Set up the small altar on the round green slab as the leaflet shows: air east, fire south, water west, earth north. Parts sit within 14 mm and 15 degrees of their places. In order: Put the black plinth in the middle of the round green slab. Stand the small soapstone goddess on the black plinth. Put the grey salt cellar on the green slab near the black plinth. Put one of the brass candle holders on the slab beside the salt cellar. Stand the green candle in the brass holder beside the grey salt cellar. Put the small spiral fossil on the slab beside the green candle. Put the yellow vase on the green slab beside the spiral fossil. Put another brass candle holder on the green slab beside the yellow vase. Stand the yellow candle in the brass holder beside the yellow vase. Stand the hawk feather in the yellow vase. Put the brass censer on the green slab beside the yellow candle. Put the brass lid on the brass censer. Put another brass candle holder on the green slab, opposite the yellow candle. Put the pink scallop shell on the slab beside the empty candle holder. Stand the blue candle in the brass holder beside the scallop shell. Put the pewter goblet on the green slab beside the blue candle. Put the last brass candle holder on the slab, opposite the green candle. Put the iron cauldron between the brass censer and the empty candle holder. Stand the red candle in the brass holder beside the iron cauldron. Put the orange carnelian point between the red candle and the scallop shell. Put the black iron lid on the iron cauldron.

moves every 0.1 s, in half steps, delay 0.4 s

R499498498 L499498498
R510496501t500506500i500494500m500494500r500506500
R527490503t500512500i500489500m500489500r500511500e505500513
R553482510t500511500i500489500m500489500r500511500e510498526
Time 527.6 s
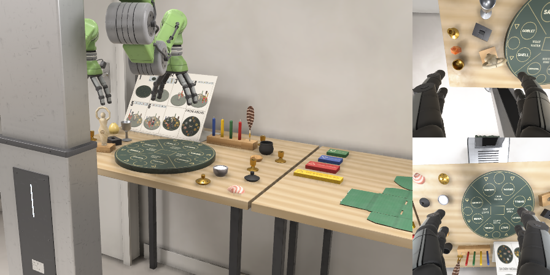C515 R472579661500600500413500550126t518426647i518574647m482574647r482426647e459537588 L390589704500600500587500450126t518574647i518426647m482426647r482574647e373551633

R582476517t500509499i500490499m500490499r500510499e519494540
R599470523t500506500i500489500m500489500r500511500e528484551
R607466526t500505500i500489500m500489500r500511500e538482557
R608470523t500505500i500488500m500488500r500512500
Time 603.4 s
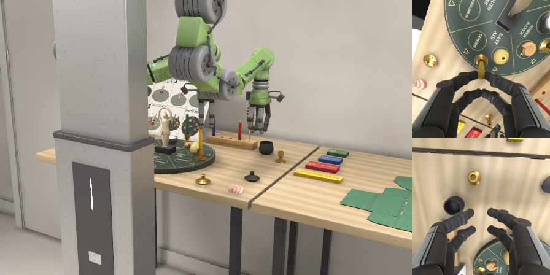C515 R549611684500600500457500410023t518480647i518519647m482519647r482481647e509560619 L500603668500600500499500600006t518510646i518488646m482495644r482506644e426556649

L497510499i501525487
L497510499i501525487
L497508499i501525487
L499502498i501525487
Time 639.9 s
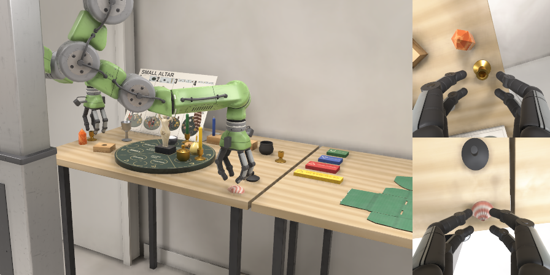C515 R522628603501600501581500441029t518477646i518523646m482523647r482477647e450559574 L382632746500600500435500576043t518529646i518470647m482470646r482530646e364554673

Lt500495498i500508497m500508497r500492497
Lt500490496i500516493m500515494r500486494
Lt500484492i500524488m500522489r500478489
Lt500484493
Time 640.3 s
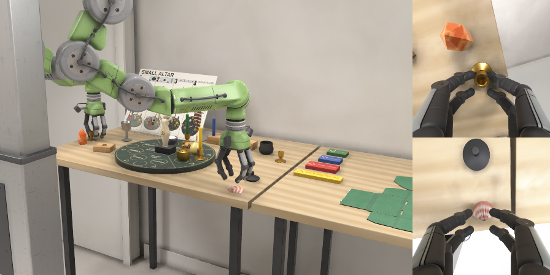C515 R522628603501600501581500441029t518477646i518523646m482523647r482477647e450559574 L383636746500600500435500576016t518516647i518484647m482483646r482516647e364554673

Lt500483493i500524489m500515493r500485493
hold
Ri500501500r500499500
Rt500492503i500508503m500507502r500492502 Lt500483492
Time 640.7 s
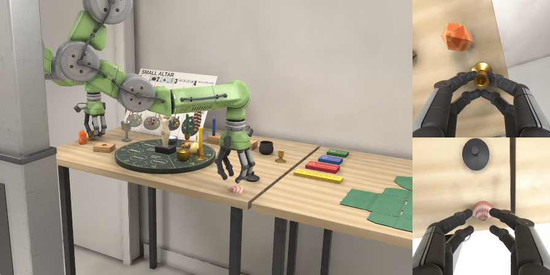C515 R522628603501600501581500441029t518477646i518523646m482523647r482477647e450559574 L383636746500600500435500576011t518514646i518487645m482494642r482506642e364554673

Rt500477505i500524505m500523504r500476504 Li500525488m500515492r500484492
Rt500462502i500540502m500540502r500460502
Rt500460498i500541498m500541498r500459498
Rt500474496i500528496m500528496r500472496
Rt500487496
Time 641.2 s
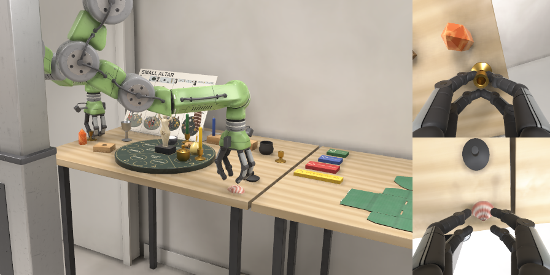C515 R522628603501600501581500441049t518467650i518532649m482532649r482468649e450559574 L383636746500600500435500576010t518513646i518487646m482495642r482505643e364554673

Ri500505498m500505498 Lm500514492r500485492
Rr500498499 Lr500486492
hold
Rt500505501i500497500m500498500r500502500 L499496498
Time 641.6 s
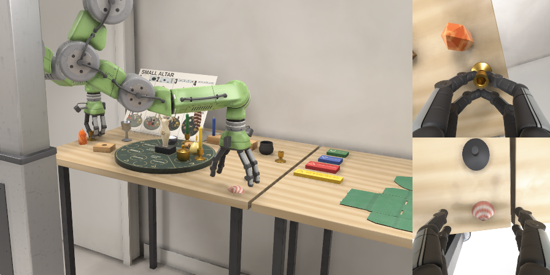C515 R522628603501600501581500441126t518428647i518572648m482572648r482428647e450559574 L383636746500600500435500576010t518513646i518487646m482495642r482505643e364554673

R501496493t500514501i500491500m500492500r500508500 L499480498500502500500
R501494486i500489500m500488500r500512500 L503462496
R500494488t500509499i500490499m500489499r500511499 L518456483r500485492
Rt500505499i500490499m500489499r500510499 L540460465m500515492
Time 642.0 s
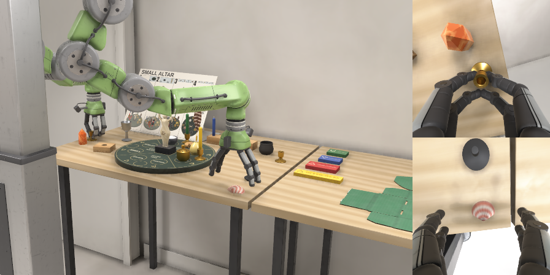C515 R522628603501600501581500441126t518426646i518574647m482574647r482426647e450559574 L383636746500600500435500576010t518513646i518487646m482495642r482505643e364554673

R501498497t500504500i500489500m500488500r500511500 L570468444
Rt500504500i500488500m500487500r500512500 L591474428
Rt500506500i500488499m500487498r500512499 L602482420
Rt500507500i500488495m500488493r500512494 L604486419
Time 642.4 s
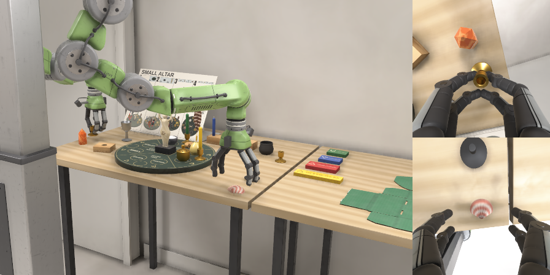C515 R522627602501600501581500441104t518441647i518561647m482560647r482440647e450558573 L385629744500600500435500576010t518513646i518487646m482495642r482505643e364554671

Rt500508500i500488489m500487487r500513489 L603488417
Rt500508498i500491489m500495493r500509489 L601488418
Rt500509494i500496493m500496493 L595496423
Rt500509491i500497495m500498496r500502495 L585506434
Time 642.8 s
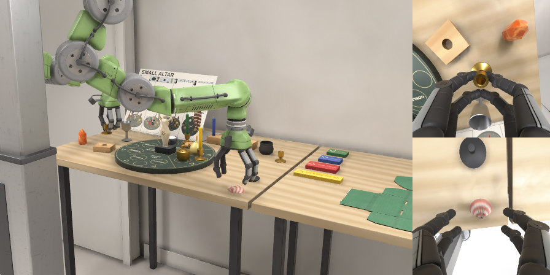C515 R523627602501600501581500441079t518449647i518544645m482542644r482457645e450558573 L407624727500600501435499576010t518513646i518487646m482495642r482505643e371556658

Rt500508490 L556522456
L524534478
Rt500503495 L505538493
Rt500502498i500499499m500499499r500501499 L499530498
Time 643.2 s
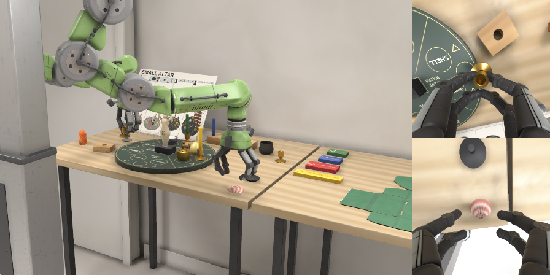C515 R523627602501600501581500441057t518461641i518534634m482533633r482466633e450558573 L427623711500600501435499576010t518513646i518487646m482495642r482505643e378556651

Rt500502502i500495498m500495498r500506498 L497514499
Rt500499501i500501500m500501500r500499500
Rt500501498m500502501r500498501
hold
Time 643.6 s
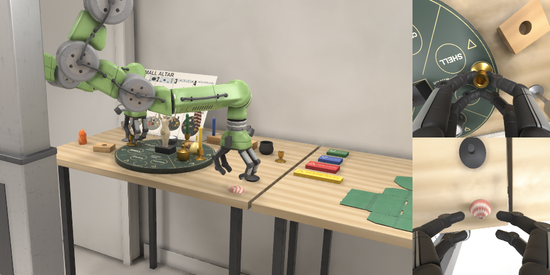C515 R523627602501600501581500441051t518466633i518532632m482533632r482467632e450558573 L431630709500600500435500576010t518513646i518487646m482495642r482505643e380557651

Ri500501500m500501500
hold
R496498502
hold
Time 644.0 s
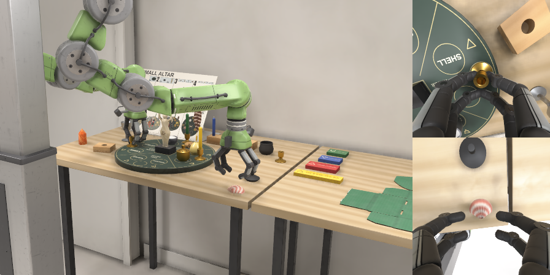C515 R523627602501600501581500441049t518468632i518533632m482533632r482467632e450558573 L431631709500600500435500576010t518513646i518487646m482495642r482505643e380558651

R496498500
hold
hold
hold
R499518498 L497502499t500491496i500513495m500508496r500492496
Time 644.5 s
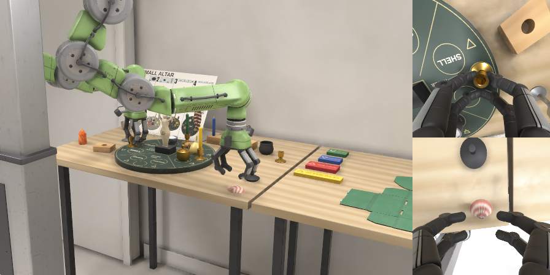C515 R522627602501600501581500441049t518468632i518533631m482533632r482467632e450558573 L431631709500600500435500576010t518513646i518487646m482495642r482505643e380558651

R501540497 Lt500501500i500501500m500501500r500499500
R501556497 Li500499500m500499500r500501500
R499558498 Lt500501500i500498500m500499500r500501500
R497546499 L499498498t500501499i500497500m500498499r500502499
R497526499 L499492498t500502500m500498500r500502500
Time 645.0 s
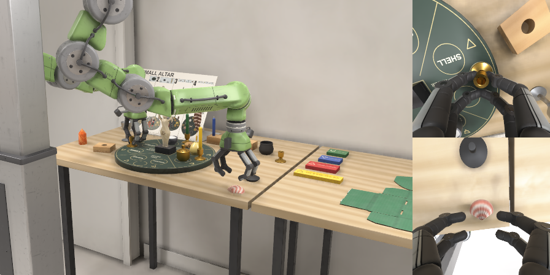C515 R522630602501600501581500441049t518468632i518533631m482533632r482467632e450559574 L431631709500600500435500576011t518513646i518487646m482494643r482506643e380558651

R497510499 L497476499t500509500i500490501m500489502r500512502
L497462499t500513500i500489501m500484503r500516503
L500458500t500510500m500485503r500515503
Rm500500501 L500464500t500503500
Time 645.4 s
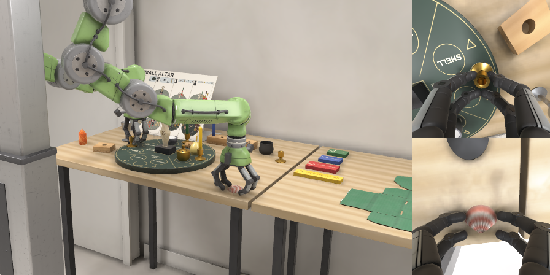C515 R523641602500600501581500441049t518468632i518533631m482532631r482467631e452563574 L431630708500600500435500576017t518517646i518484646m482492643r482508643e380558651

L500476500m500495501r500505501
hold
Lt500499500
Lr500501500
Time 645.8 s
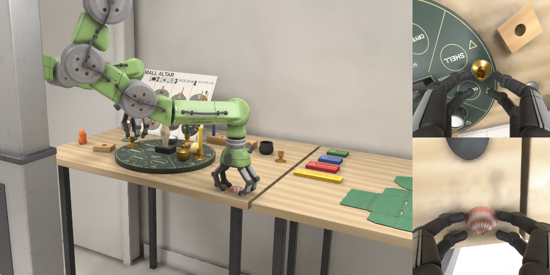C515 R523641602501600501581500441049t518468632i518533631m482533631r482467631e452563574 L431624708500600500435500576039t518529646i518474647m482477646r482523646e380556651

Rr500500501
hold
L497500499
Rm500500502r500499502
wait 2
R496504497m500501501
hold
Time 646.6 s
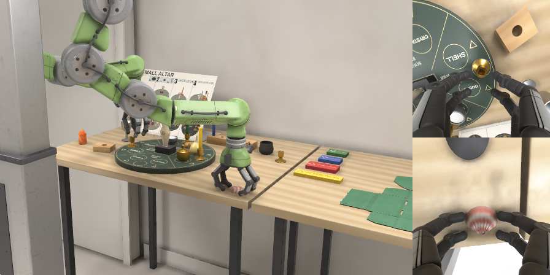C515 R523641602501600501581500441049t518468632i518533631m482533631r482467631e452563574 L431622709500600500435500576038t518527646i518473647m482474646r482527646e380555651

Rt500504499i500495499m500496499r500505499
hold
Rt500499500i500499500m500496499
R496504497i500501500m500495500r500505500
R496506497m500495500r500505500
Rm500495500r500505500
Rm500495500r500505500
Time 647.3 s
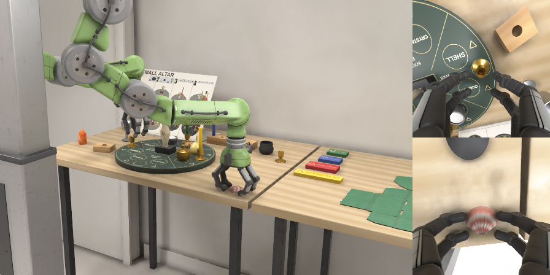C515 R523641602501600501581500441047t518469631i518532631m482529631r482471631e452563574 L431622709500600500435500576038t518527646i518473647m482474646r482527646e380555651

R496506497m500495500r500505500
Rm500495500r500505500
R496506497m500495500r500505500
Rm500495500r500505500
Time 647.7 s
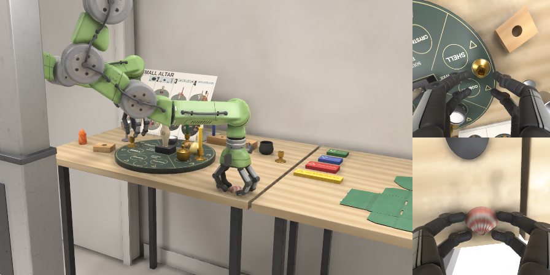C515 R523641602501600501581500441048t518468631i518532631m482524631r482477630e452563574 L431622709500600500435500576038t518527646i518473647m482474646r482527646e380555651

Rm500495500r500505500
Rm500495500r500504500
R496508497m500496501r500504501
Rm500495501r500500501
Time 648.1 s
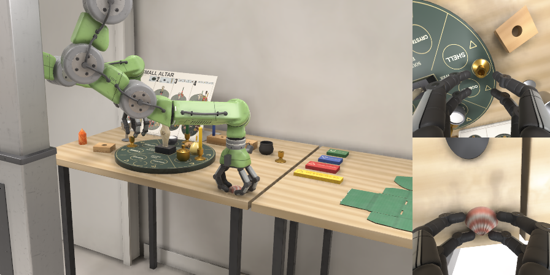C515 R523641602501600501581500441048t518468631i518532630m482518630r482482630e451563574 L431622709500600500435500576038t518527646i518473647m482474646r482527646e380555651

R496506497m500495500r500499500
Rt500502500i500496499m500498498r500503498
Rt500504500i500493498m500496497r500506497
Ri500492498
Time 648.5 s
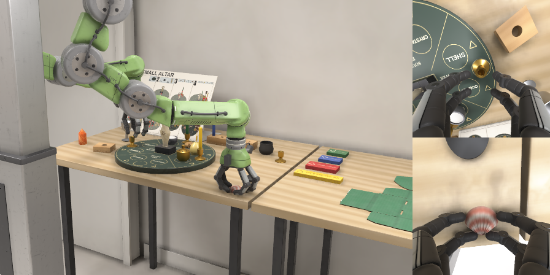C515 R523641602501600502581500441049t518468631i518532630m482514631r482486630e451563574 L431622709500600500435500576038t518527646i518473647m482474646r482527646e380555651

Rt500504500
Ri500494499r500503499
hold
hold
